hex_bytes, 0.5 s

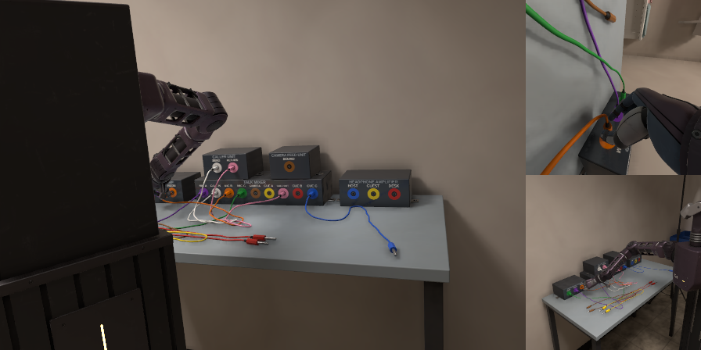R -360 318 1434, 27 63 73, -94 0 34, 10, tips 13 23 104, 14 55 105, 5 37 56, -8 34 50, -18 34 44. Base. Camera 363, -2 19 98, 100 8 0

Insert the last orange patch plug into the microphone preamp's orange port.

81B7FC7E4800800800ECF7F88388007F67CA8018017FC8488017FF84F80A7F2843800800800
